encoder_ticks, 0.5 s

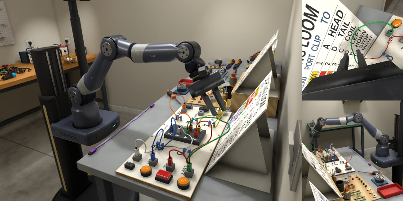R joints 5 52 33 -6 62 -138, 783 -84 191, 53 -13 -84, -64 -71 -29, 26. Torso joints 440. Base. Camera 924 -781 511, -46 81 -37, 88 48 -6
2107,2641,2427,1985,2754,479,26,440,0,0,2048

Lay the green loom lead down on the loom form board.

2110,2702,2384,1987,2731,466,26,440,0,0,2048
